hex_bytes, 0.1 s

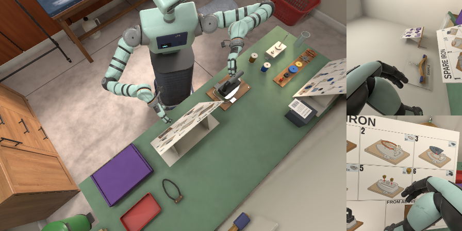R -65 938 370, 56 82 10, 18 0 -98, 58, tips 13 4 105, 18 75 105, 3 74 105. L 257 719 497, 20 71 -67, 46 54 71, 48, tips 13 -9 104, 18 -70 105, 3 -70 105. Base. Camera 1078, -4 93 36, 100 5 0

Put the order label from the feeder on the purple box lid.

8008008008008008004838008008008008008008008008007D680F8257FE7EE7E769B800800800800800800800800800800800800
